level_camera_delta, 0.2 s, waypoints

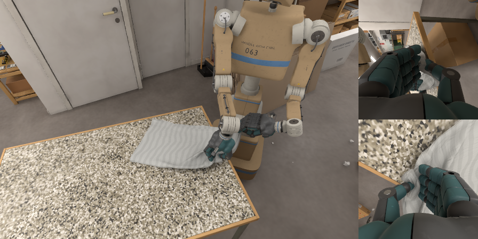R 181 978 635, -10 99 6, -80 -12 58, 5, tips 0 -19 179, 43 11 183, 14 11 183, -14 11 183, -43 11 183. L 345 938 796, -82 40 40, 36 92 -17, 3, tips 0 26 180, 43 -3 183, 14 -3 183, -14 -3 183, -43 -3 183. Camera 1049, -2 74 68, 100 3 0

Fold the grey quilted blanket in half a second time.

R486457490499507504495t500505498i500498499m500498499r500498499l500498499 L493459486492504501497t500496499i500502499m500501499r500501499l500502499
